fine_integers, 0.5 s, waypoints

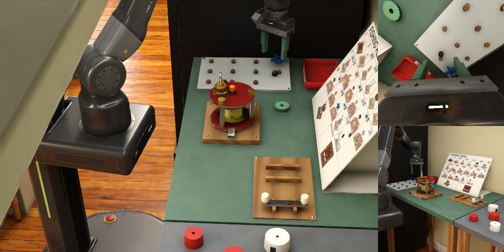R 500 352 90, 0 -1 -100, -89 46 0, 63. Base. Camera 729 -1367 1041, -24 78 -58, 96 26 -4
49969,35206,8977,16354,-26730,121,6277,0,0,0

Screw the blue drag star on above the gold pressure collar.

51074,44066,4335,19797,-24368,-32,6277,2,10,3
